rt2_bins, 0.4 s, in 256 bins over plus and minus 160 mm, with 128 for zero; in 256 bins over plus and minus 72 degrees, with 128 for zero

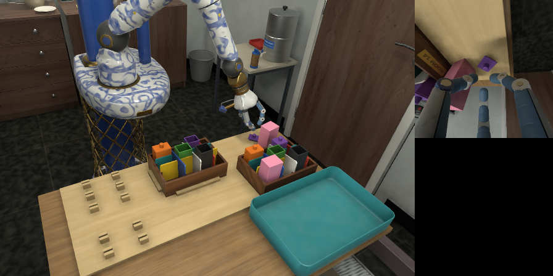R 408 412 84, 28 32 -90, -69 72 5, 26, tips 0 -21 146, 18 11 147, -18 10 147. Base. Camera 1154 -259 758, -67 42 -61, 49 87 6

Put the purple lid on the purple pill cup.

0 132 133 113 104 148 125 209 128 128 128 128 128 128 128 128 128 128 128 128
